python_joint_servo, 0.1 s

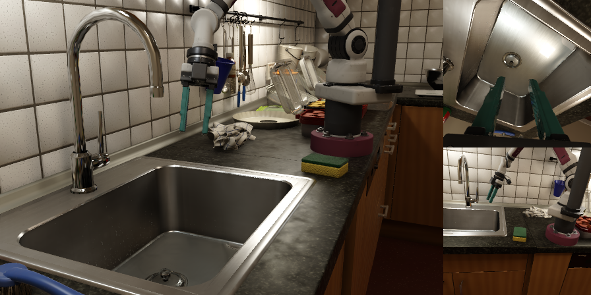R joints -4 34 102 21 39 -100, 462 101 977, 22 30 -93, -92 37 -11, 38. Camera 721 973 1164, -34 -91 -25, -94 35 0
arm.servo_j([-0.068, 0.590, 1.781, 0.369, 0.675, -1.749])
arm.gripper.move(0.038)

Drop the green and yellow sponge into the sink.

arm.servo_j([-0.118, 0.514, 1.907, 0.297, 0.676, -1.798])
arm.gripper.move(0.047)
